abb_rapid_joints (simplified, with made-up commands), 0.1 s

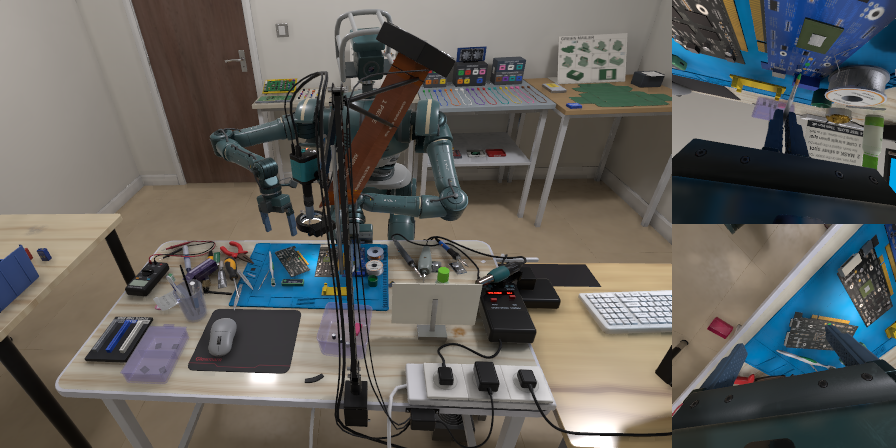R joints 80 63 -84 120 82 -77 79, 419 -226 70, 15 15 -98, 36 91 20, 110. L joints 58 19 -80 104 3 -95 85, 544 49 60, 83 16 -54, -18 98 0, 5. Torso joints 268. Base. Camera 1395 255 771, -81 -24 -54, -25 97 -6
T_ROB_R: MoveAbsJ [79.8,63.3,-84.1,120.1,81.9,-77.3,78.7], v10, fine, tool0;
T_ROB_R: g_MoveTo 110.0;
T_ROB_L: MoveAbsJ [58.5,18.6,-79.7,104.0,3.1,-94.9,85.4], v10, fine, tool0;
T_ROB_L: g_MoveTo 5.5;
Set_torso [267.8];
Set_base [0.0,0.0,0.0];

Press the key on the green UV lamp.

T_ROB_L: MoveAbsJ [57.8,16.4,-80.9,105.7,1.5,-95.8,85.2], v150, fine, tool0;
T_ROB_L: g_MoveTo 0.0;
Set_base [-0.1,0.1,0.0];
